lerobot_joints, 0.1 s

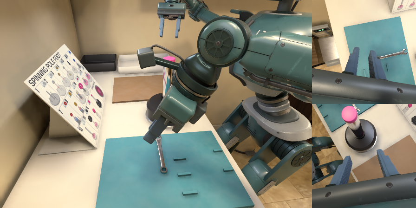R joints 134 79 -99 124 -53 84 -17, 334 -231 317, 18 47 -86, 94 -35 1, 54. L joints 123 72 -109 115 -85 68 17, 477 289 235, 45 -21 -87, -44 -90 -1, 21. Torso joints 364. Base. Camera 517 580 477, -14 -85 -52, -99 16 0
{"right_j1.pos": 134.2, "right_j2.pos": 78.6, "right_j3.pos": -99.2, "right_j4.pos": 124.5, "right_j5.pos": -53.2, "right_j6.pos": 83.6, "right_j7.pos": -17.4, "right_grip.pos": 49, "left_j1.pos": 122.8, "left_j2.pos": 71.9, "left_j3.pos": -109.3, "left_j4.pos": 115.0, "left_j5.pos": -85.1, "left_j6.pos": 68.3, "left_j7.pos": 16.9, "left_grip.pos": 19, "t1.pos": 364.1, "forward.pos": 0.0, "left.pos": 0.0, "turn_left.pos": 0.0}

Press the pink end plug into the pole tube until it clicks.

{"done": true}
